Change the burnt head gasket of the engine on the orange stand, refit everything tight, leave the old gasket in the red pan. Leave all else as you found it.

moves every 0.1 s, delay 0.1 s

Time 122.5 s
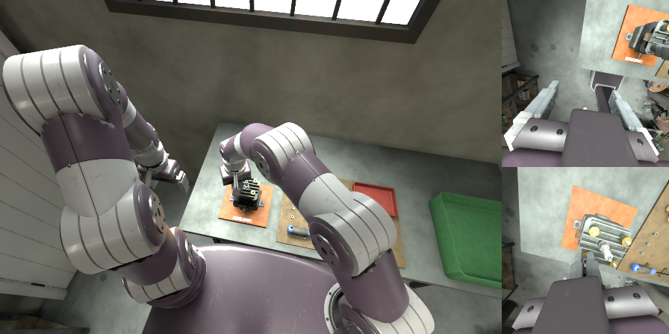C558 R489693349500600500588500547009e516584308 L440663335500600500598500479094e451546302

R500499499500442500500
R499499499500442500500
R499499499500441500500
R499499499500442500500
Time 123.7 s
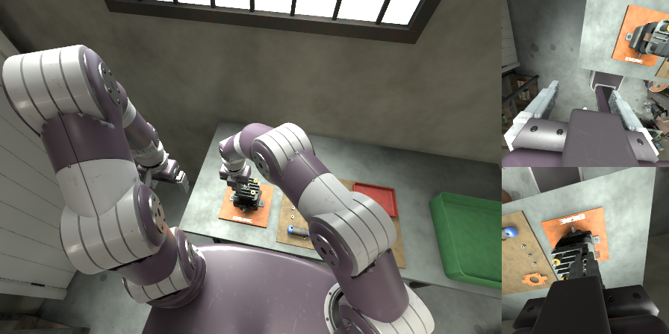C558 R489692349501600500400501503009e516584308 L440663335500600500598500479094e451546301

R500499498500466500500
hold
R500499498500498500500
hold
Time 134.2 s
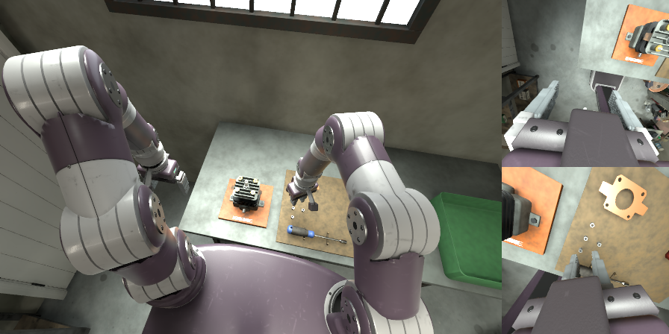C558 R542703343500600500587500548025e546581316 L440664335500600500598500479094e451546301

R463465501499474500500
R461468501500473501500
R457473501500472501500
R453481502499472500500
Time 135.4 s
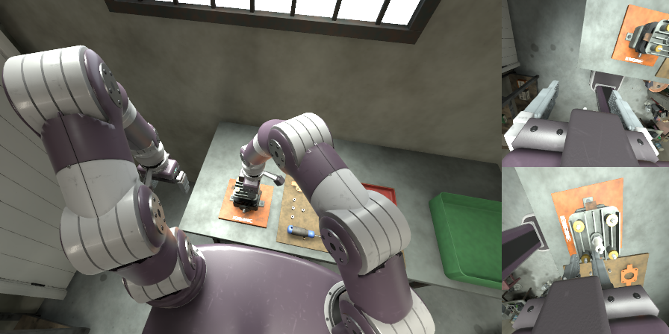C558 R504695346500600500520500598025e523580310 L440664335500600500598500479094e451546301

hold
hold
R501500499500500500475
hold
hold
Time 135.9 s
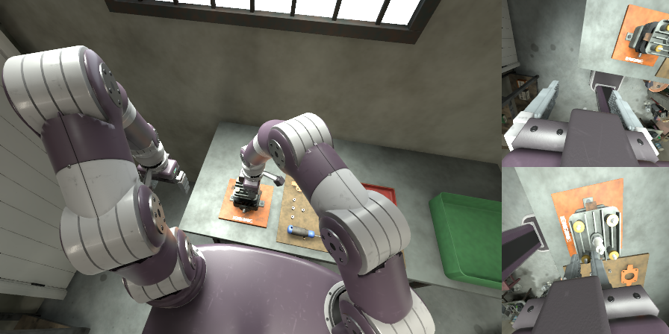C558 R504695346500600500520500598016e523580310 L440664335500600500598500479094e451546301

R501499498
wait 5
R501499498
hold
hold
R501490498 Le502505494
R503480497501500500500
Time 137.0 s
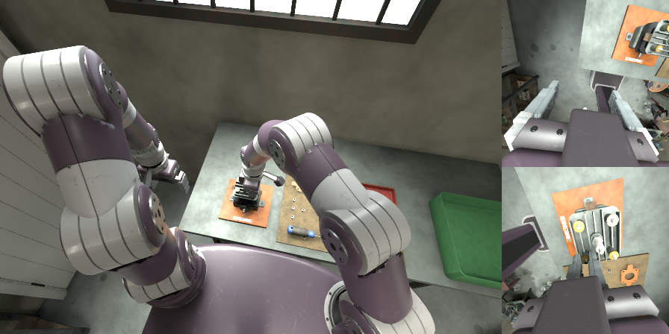C558 R504695345500600500520500598016e523579309 L440663335500600500598500479094e452546300

R517479493
R533485490
R544495489
R548504488
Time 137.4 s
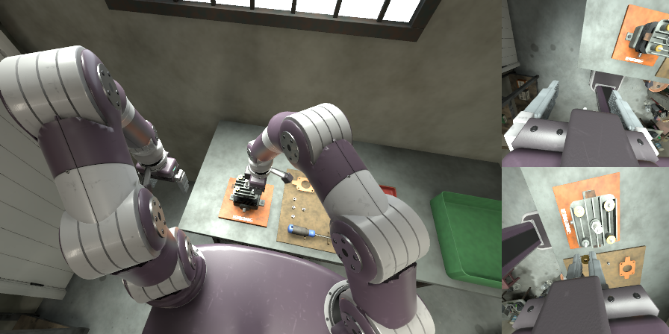C558 R516686343499600501520499598016e531569307 L440661335500600501598500479094e452545300

R546515488
R543525489
R541532489
R538535489
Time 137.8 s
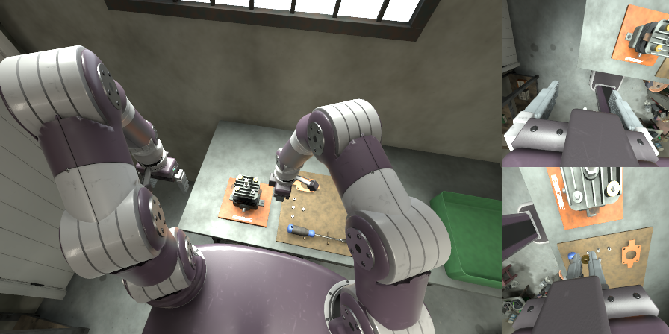C558 R532694338499600500520500598016e541573311 L440662335500600500598500479094e452545300

R537537490
R536537491
R534539491
R530540492
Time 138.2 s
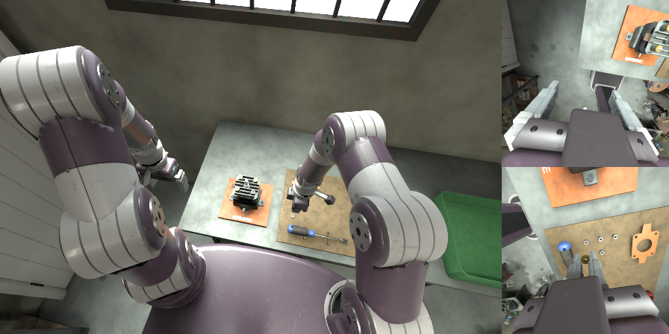C558 R547710334499600500520500598016e551586317 L440661335500600501598500479094e451545300

R519539495
R508536498501501499500
R502527499
R500517499
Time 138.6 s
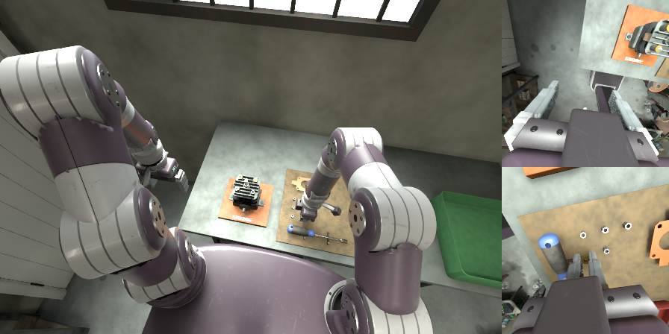C558 R554726332500600500521500598016e554600320 L440661335500600501598500479094e451545300

R500508499
hold
hold
hold
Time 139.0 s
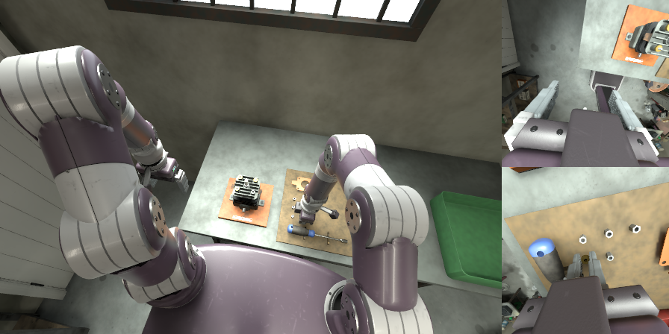C558 R554729332500600500521500598016e554602320 L440662335500600500598500479094e451545300

hold
R501500500
R500500501
hold
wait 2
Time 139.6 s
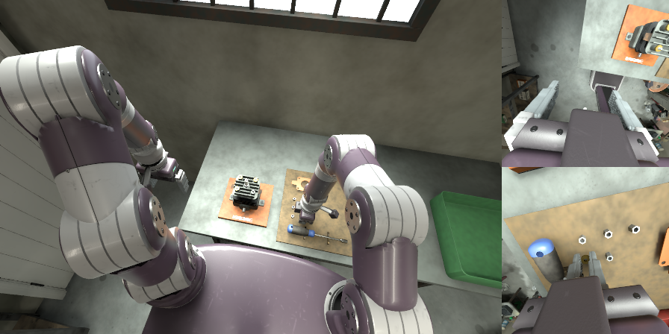C558 R554729333500600500521500598016e554602320 L440661335500600500598500479094e451545300

R500500500500500500510
hold
hold
hold
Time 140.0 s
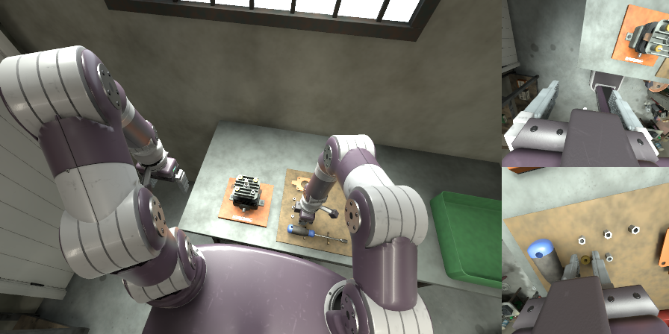C558 R554729333500600500521500598026e554603320 L440662335500600500598500479094e451545300

R501493499
R500483498500500501500e501483504 Le500500499
R496470499e498470504 Le500501499
R490459502e493461498 Le500501499
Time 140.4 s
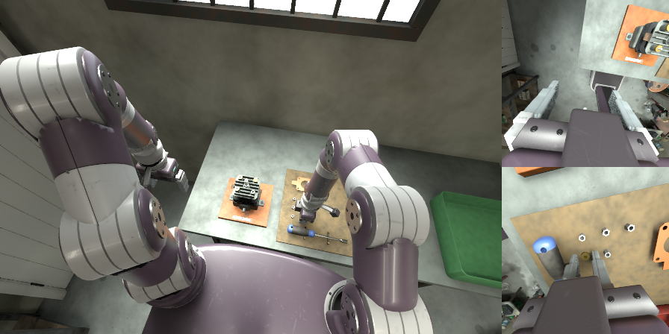C558 R552721333500600500521500598026e553596321 L440662335500600500598500479094e451546299

R480456508
R469460513
R462464516
R460465517
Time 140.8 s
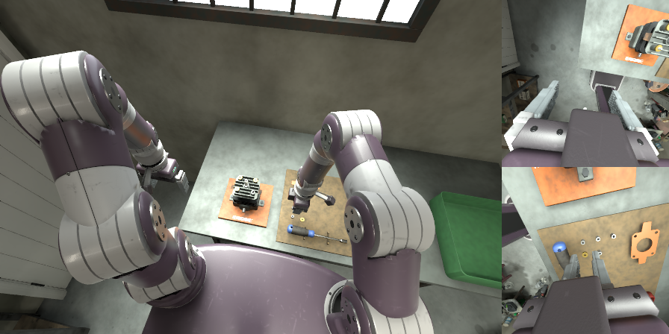C558 R541706338500600500521500598026e545581317 L440662335500600500598500479094e452546299

R460465518
R460465517
R459465517
R459465517
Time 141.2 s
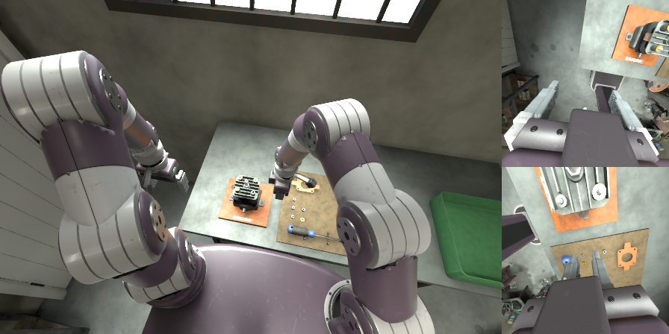C558 R522689347500600500521500598026e535573312 L440662335500600500598500479094e452546299

R457469519
R455476520500499501500
R452485521
R450493522
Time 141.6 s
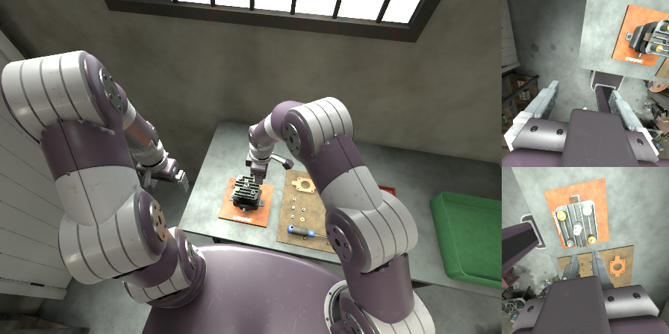C558 R504681356500600500520500598026e526573311 L440662335500600500598500479094e452546299

R459508517
R475526510
R489534505
R498529501
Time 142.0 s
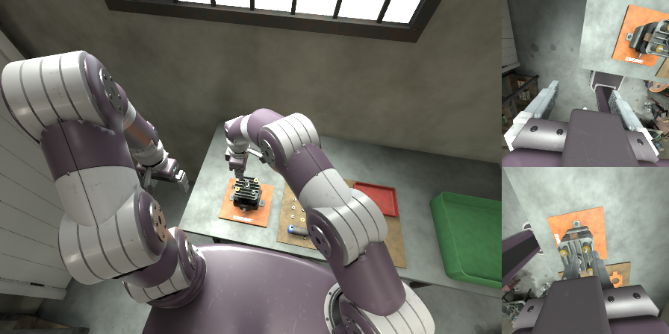C558 R492689361500600499520500598026e519587314 L440662335500600500598500479094e452546299

R501517499
R501507499
hold
R501499499500500500500
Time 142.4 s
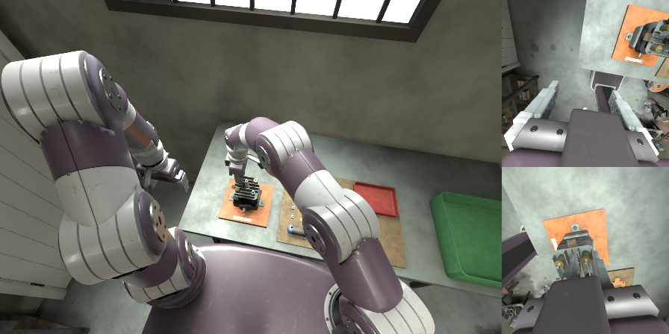C558 R492694361500600500520500598026e518590315 L440662335500600500598500479094e452546299

R501499499
hold
R501499498500500500474
hold
hold
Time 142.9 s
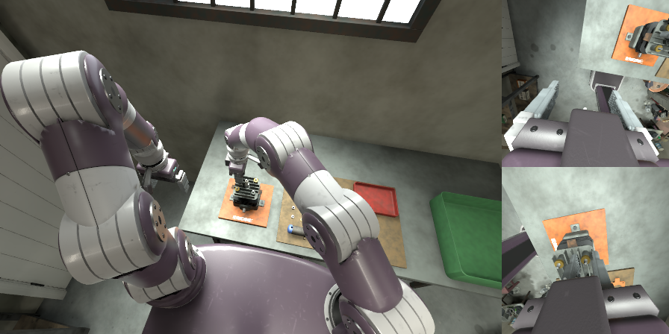C558 R492694361500600500520500598016e518590315 L440662335500600500598500479094e452546299

R502499499
hold
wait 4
R501488498
R503476498
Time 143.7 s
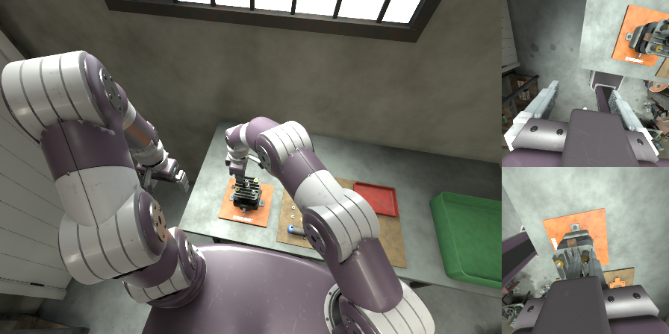C558 R492694361500600500520500598016e519588315 L440662335500600500598500479094e452546299

R512467497
R523466495
R539478493
R551495492500500499500
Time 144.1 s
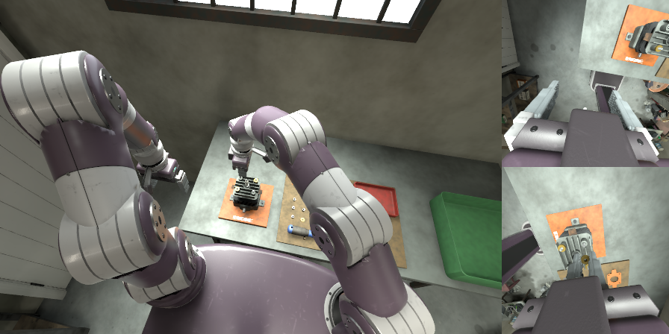C558 R499681360499600500520500598016e525576312 L440662335500600500598500479094e452546299

R554511493
R552521493
R548528493
R545532493
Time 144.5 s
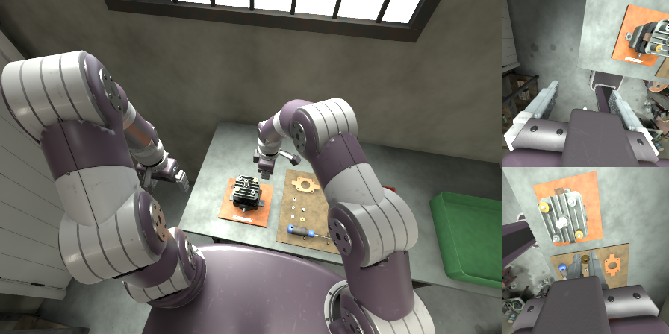C558 R521687357500600500520500598016e536576315 L440662335500600500598500479094e452546299

R545535493
R545535493
R545535493
R544536493
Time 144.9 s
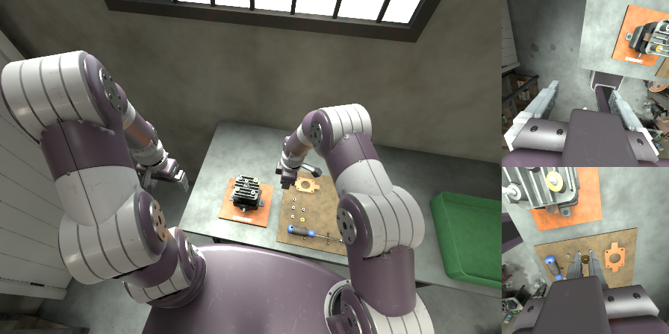C558 R542704355500600500520500598016e546585320 L440662335500600500598500479094e452546299

R543537493
R540538495
R527540496
R513540498
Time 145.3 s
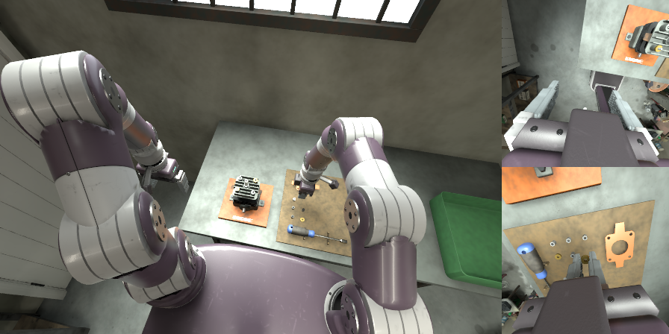C558 R556718353499600499520501598016e557598324 L440662335500600501598500479094e451546299

R504531499
R501520499
R500509499
hold
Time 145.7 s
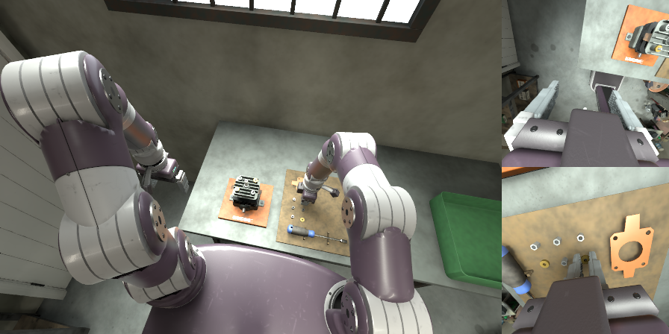C558 R558730352500600500520500598016e557607325 L440662335500600500598500479094e452546299

hold
R501500499500500500510
hold
R500498499
